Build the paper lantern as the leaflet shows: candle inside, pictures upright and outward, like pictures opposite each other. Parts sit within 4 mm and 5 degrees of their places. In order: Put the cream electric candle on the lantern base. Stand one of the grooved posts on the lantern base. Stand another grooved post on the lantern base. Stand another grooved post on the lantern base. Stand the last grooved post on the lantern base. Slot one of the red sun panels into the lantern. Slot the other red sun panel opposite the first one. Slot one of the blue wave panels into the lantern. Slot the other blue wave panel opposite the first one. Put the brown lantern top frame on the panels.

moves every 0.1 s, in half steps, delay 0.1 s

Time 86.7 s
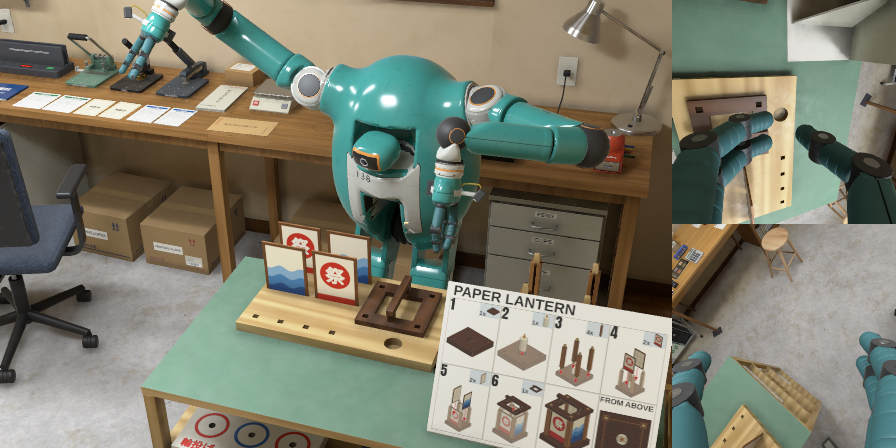C530 R376673726448575459468527591126t500425646i512574647m488574647e416668813 L547740636487595470464467413020t500519645i512483647m488482647e629698663

L409516546521500503500
L411516545529500498500
L411518545532500492500
L411518545532500488500
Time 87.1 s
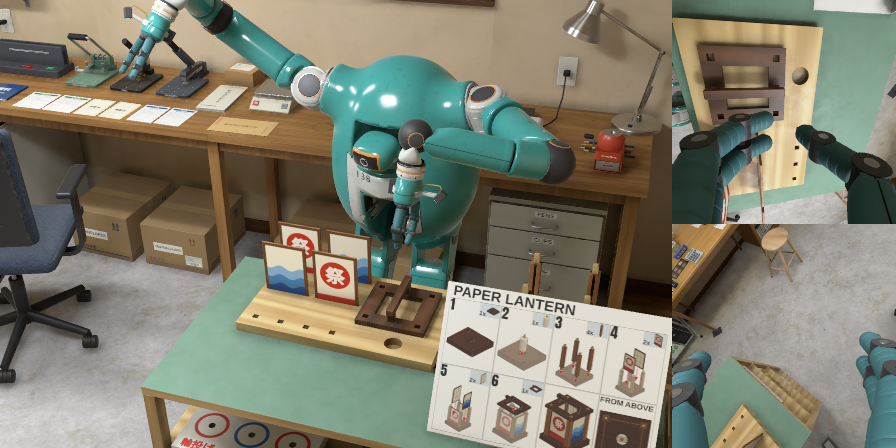C530 R376673726448575459468527591126t500425646i512574647m488574647e416668813 L527743646488598487464483408020t500519645i512483647m488482647e609703654

L411520545529500484500
L411522545525500484500e387494497
L413524546519500486500e394482506
L425522541511498488500
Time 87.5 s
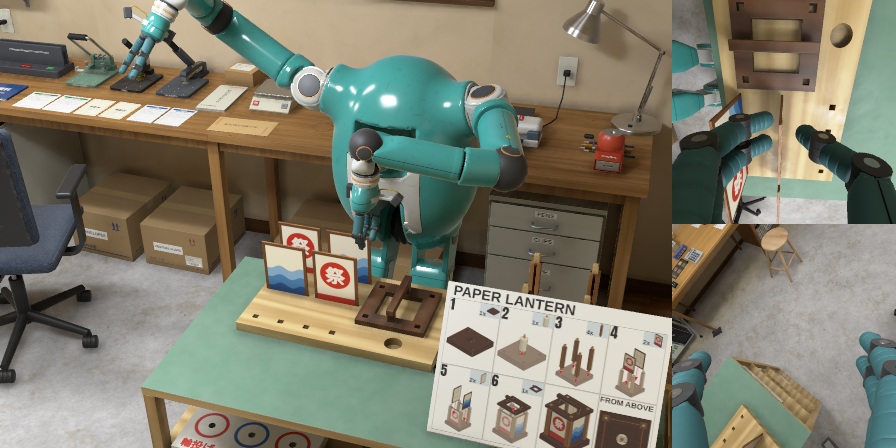C530 R376673726448575459468527591126t500425646i512574647m488574647e417668813 L507748657499600508463507407020t500519645i512483647m488482647e584705652

L439524533507498492500
L461528522
L483530511500500500500
L496520503
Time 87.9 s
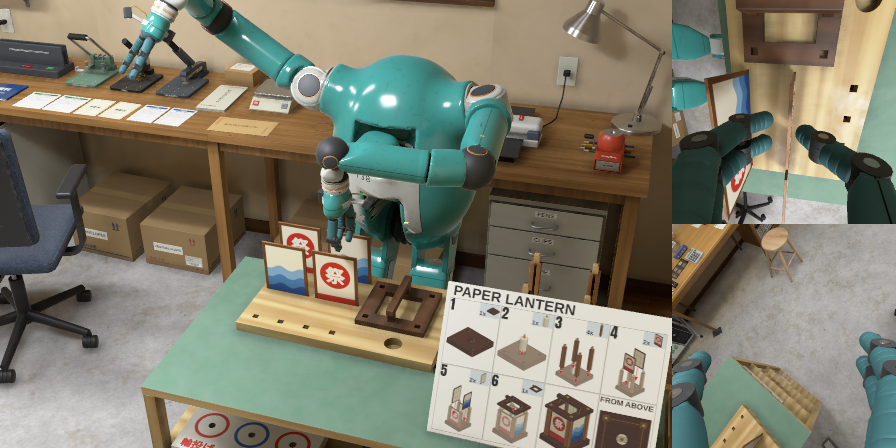C530 R376673726449575459468527591126t500425646i512574647m488574647e416668813 L496754663505599513465513407020t500519645i512483647m488482647e567705654

hold
hold
hold
L499516497
L500532496500498500500
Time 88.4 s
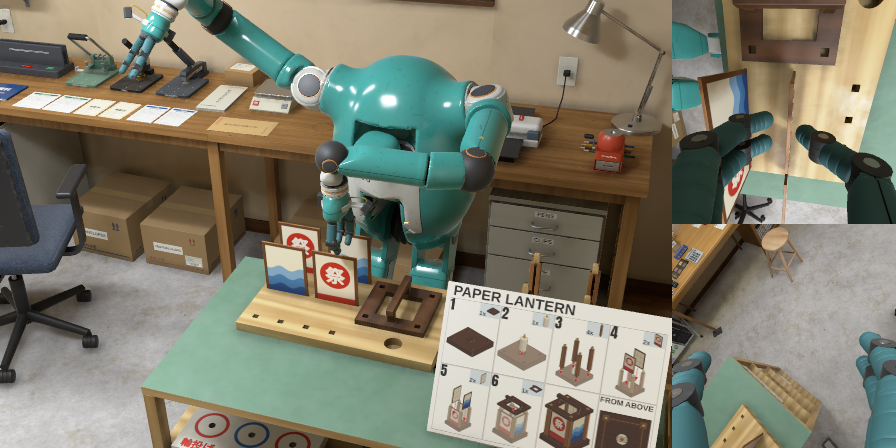C530 R376673726449575459468528590126t500425646i512574647m488574647e416668813 L496756663505599512465513407020t500519645i512483647m488482647e567706654

L499540497
L499538497t500497500i500503500m500503500
L500532500t500496499i500504499m500503499
L500526500t500497500i500503500m500503500
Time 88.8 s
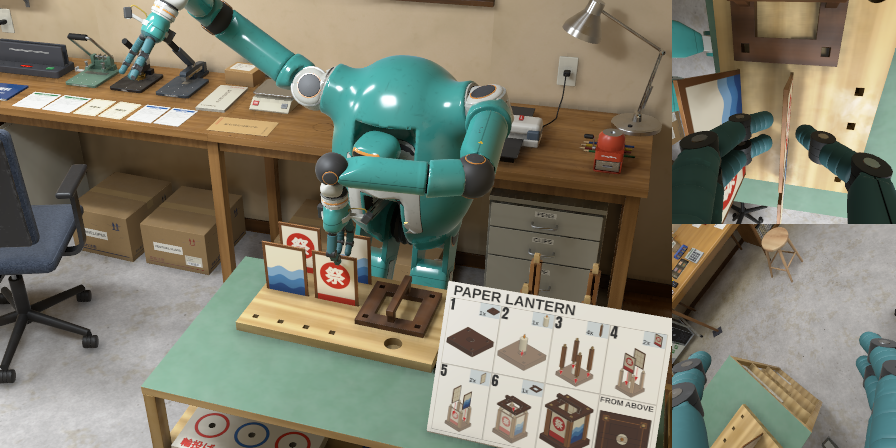C530 R376673726449575459468528590126t500425646i512574647m488574647e416668813 L496763663505599512466513407019t500519645i512483647m488483647e567710654

L500514500t500495499i500504499m500504499
Lt500490496i500508497m500508497
Lt500501500i500499500m500500501
Lt500500501i500502501m500501501
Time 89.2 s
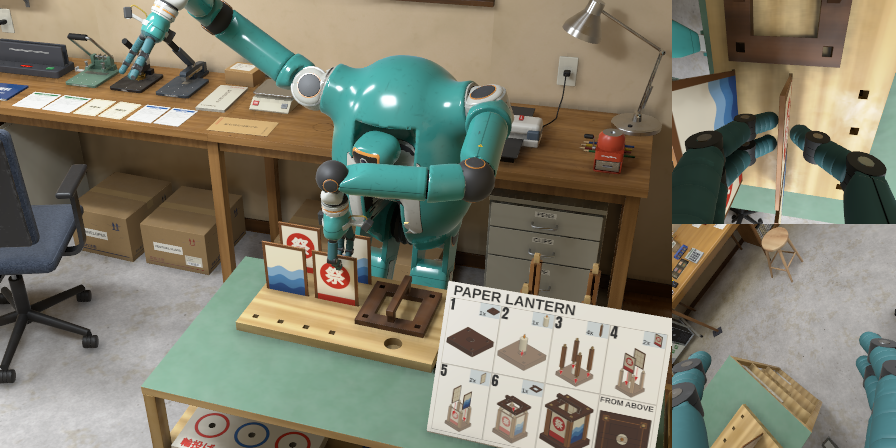C530 R376673726449575459468528590126t500425646i512574647m488574647e416668813 L496767663505599512466513407007t500512644i512488646m488488645e567712654

Lt500500503i500501502m500501502
Li500503501m500504501
Lt500496500i500505500m500505500
Lt500495500i500505500m500506500
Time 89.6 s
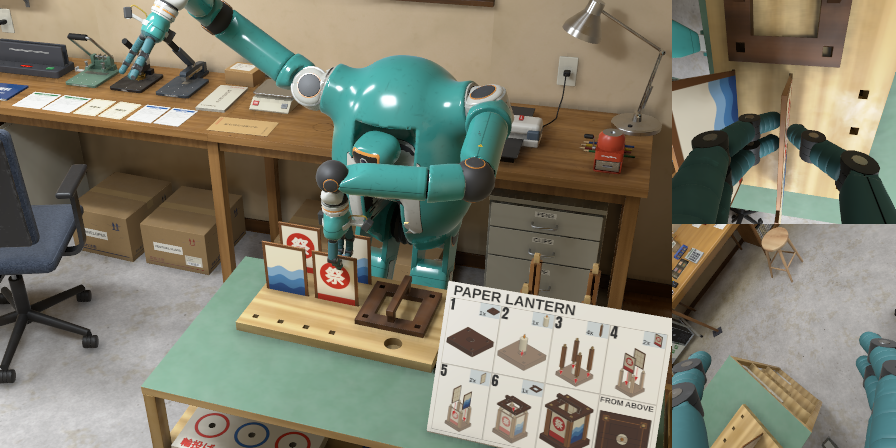C530 R376673726449575459468528590126t500425646i512574647m488574647e416668813 L496767663505599512466513407004t500511646i512490647m488490647e567712654

Lt500497499i500503499m500503499
Lt500490495i500507496m500507496
Lt500483490i500512493m500513493
Lt500481490i500514493m500514493
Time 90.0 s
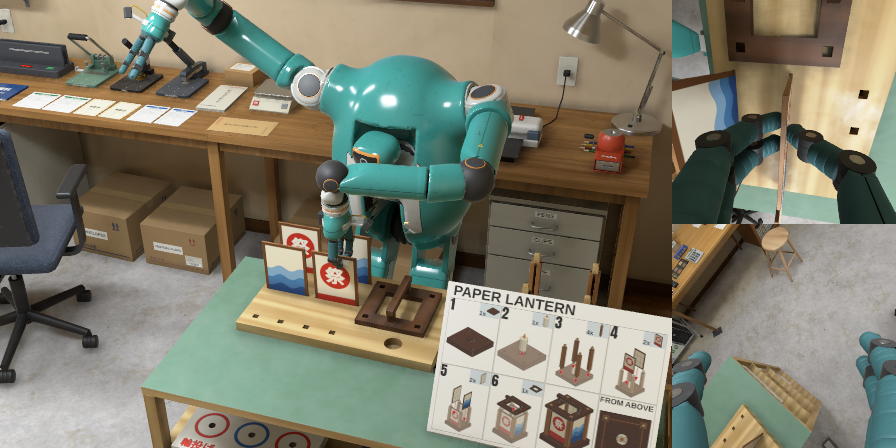C530 R376673726449575459468528591126t500425646i512574647m488574647e416668813 L496767663505599512466513407000t500509645i512492646m488492647e567712654

L500492500
L500486500t500483491m500514493
L500478500
L500474500
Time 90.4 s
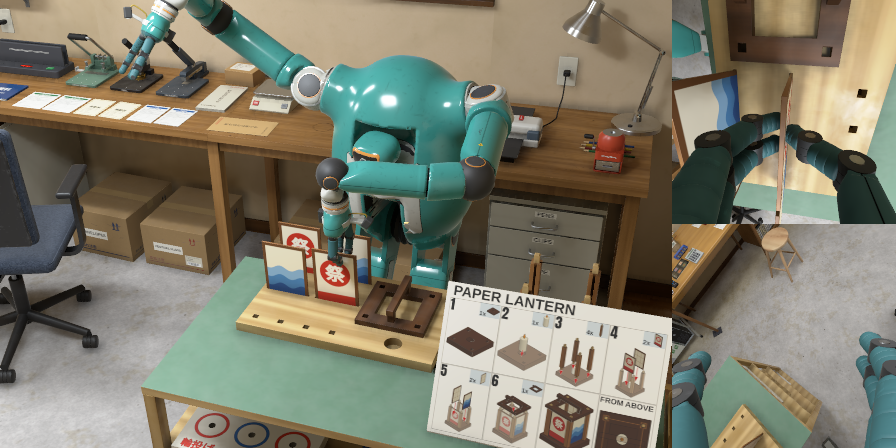C530 R376673726449575459468528590126t500425646i512574647m488574647e416668813 L496765663505599512466513407000t500508645i512492646m488493646e567711654

L499470497
L499470497
L499470497
L500472500
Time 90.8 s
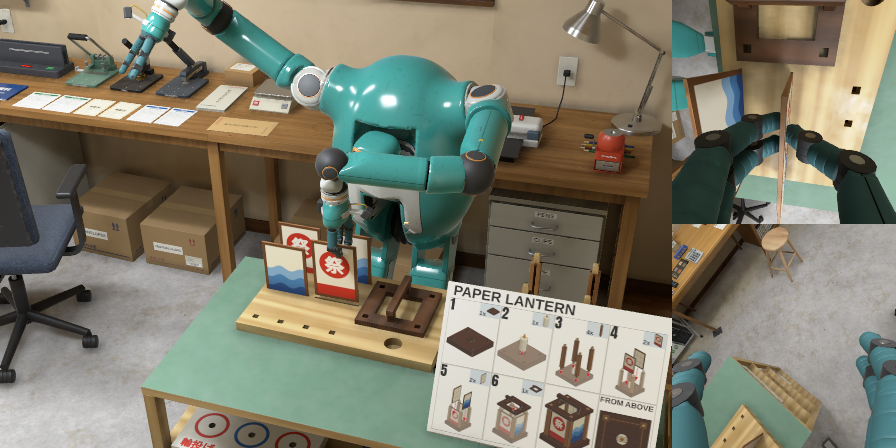C530 R376673726449575459468528590126t500425646i512574647m488574647e416668813 L495758662505599512465513407000t500508645i512492646m488493646e567708654

L500484500
hold
L500500500
hold
L500496500
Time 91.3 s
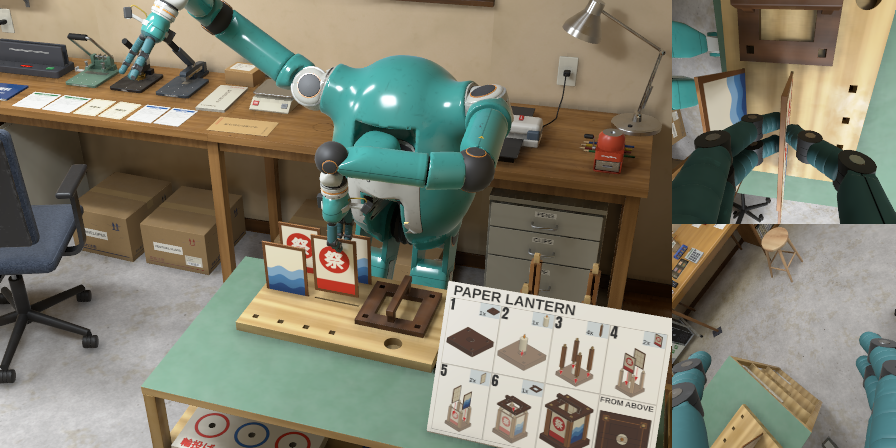C530 R376673726449575459468527591126t500425646i512574647m488574647e416668813 L495756662505599512466513407000t500508645i512492646m488493646e567706654

L508476493
L519454486
L540440472e538448493
L558436461e557444492
